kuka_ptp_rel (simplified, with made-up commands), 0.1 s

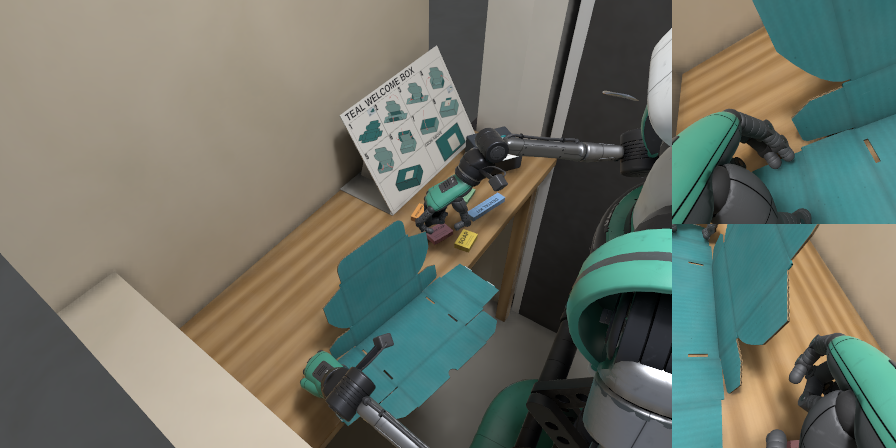R joints 13 40 -26 118 50 -68 1, 409 -119 102, -10 11 -99, 78 63 -1, 29, tips 16 16 107, 16 77 108, 6 44 74, -10 40 66, -21 39 60. L joints -3 35 -3 103 47 -54 1, 453 269 19, 0 -23 -97, -99 16 -4, 46, tips 16 -16 125, 24 -76 126, 6 -78 125, -10 -40 66, -21 -39 60. Torso joints 331. Base. Camera 108 590 910, 47 -54 -70, -82 -55 -13

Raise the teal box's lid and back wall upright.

R: PTP_REL {A1 -3.73, A2 1.32, A3 -0.07, A4 4.75, A5 -4.64, A6 -0.18, A7 3.70}
R: GRIP(28.9)
L: PTP_REL {A1 0.07, A2 -0.01, A3 -0.04, A4 -0.08, A5 0.01, A6 -0.01, A7 -0.01}
L: GRIP(47.1)
